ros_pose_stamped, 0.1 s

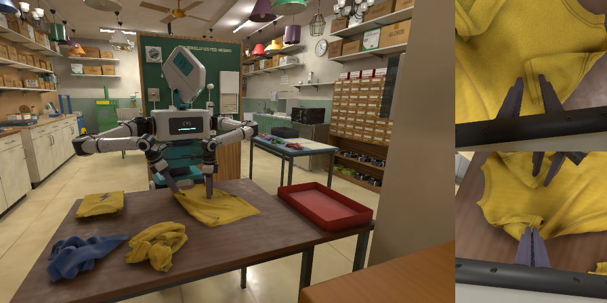R 408 -163 882, 2 43 -90, 100 0 2, 3. L 423 9 821, -1 0 -100, -82 57 0, 33. Base. Camera 1383 -437 1306, -84 48 -24, 50 87 0
right_pose: {position: {x: 0.4081, y: -0.1626, z: 0.8818}, orientation: {x: -0.689, y: -0.690, z: -0.165, w: 0.147}}
right_gripper: {position: 0.0026}
left_pose: {position: {x: 0.4226, y: 0.0088, z: 0.8206}, orientation: {x: 0.463, y: -0.887, z: -0.001, w: 0.002}}
left_gripper: {position: 0.0330}
base: {forward: 0.0000, left: 0.0000, turn_left: 0.000}

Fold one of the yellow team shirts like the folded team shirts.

right_pose: {position: {x: 0.4081, y: -0.1626, z: 0.8822}, orientation: {x: -0.689, y: -0.690, z: -0.165, w: 0.147}}
right_gripper: {position: 0.0000}
left_pose: {position: {x: 0.4228, y: 0.0089, z: 0.8159}, orientation: {x: 0.463, y: -0.887, z: 0.000, w: 0.002}}
